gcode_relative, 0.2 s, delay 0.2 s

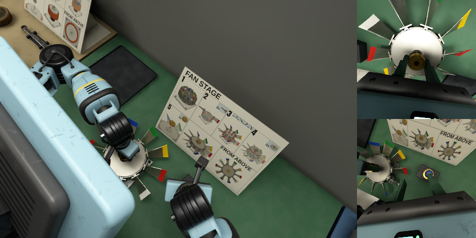R 432 -107 1091, 32 32 -89, 71 -70 0, 56. L 355 111 972, 0 -1 -100, -25 97 -1, 40. Base. Camera 262 -185 1828, 34 30 -89, 78 -62 9

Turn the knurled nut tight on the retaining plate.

T2 G91 G1 X0.0 Y-0.4 Z-0.1 A0.0 B-0.4 C-23.8 S30.7
